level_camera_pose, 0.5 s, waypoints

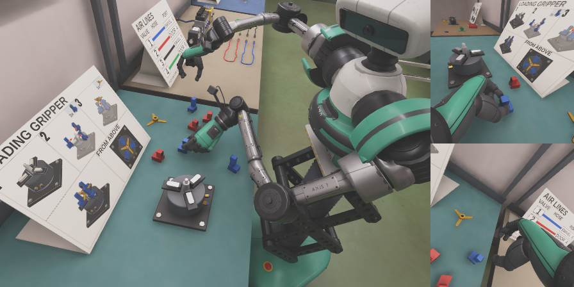R -49 484 855, -1 100 0, -95 -1 32, 41, tips 15 19 124, 24 75 125, 6 75 125, -10 40 66, -21 39 60. L -42 593 587, -63 74 23, 34 -1 94, 4, tips 17 -33 124, 16 -58 125, 6 -46 63, -10 -43 56, -22 -42 51. Base. Camera 634, 7 70 71, 99 -10 0
R488621464499600500405499532041t500500500i500500500m500500500r500500500l500500500 L490648397437574523534499594004t500500500i500500500m500500500r500500500l500500500 B500500500

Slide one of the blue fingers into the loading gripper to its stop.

Rm500499500 L490648397437574523534499594000t502480493i504518492m500501501
